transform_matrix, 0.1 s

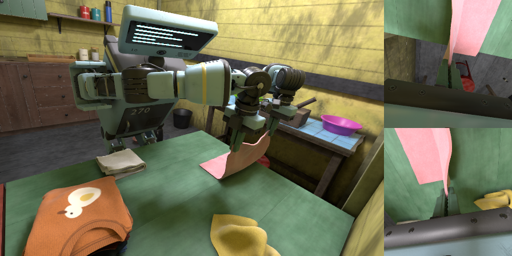R 609 23 925, -6 1 -100, 100 0 -6, 3. L 609 246 927, -5 0 -100, -100 0 5, 3. Base. Camera 888 -439 1203, -66 63 -41, 65 75 12
right matrix: 0.000 0.998 -0.056 0.609 1.000 0.001 0.010 0.023 0.010 -0.056 -0.998 0.925; gripper: 0.003
left matrix: -0.003 -0.999 -0.048 0.609 -1.000 0.003 -0.002 0.246 0.003 0.048 -0.999 0.927; gripper: 0.003
base: 0.000 0.000 0.000

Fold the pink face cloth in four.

right matrix: 0.001 0.998 -0.055 0.618 1.000 -0.001 0.010 0.024 0.010 -0.055 -0.998 0.914; gripper: 0.005
left matrix: -0.002 -0.999 -0.048 0.617 -1.000 0.002 -0.002 0.246 0.002 0.048 -0.999 0.915; gripper: 0.000
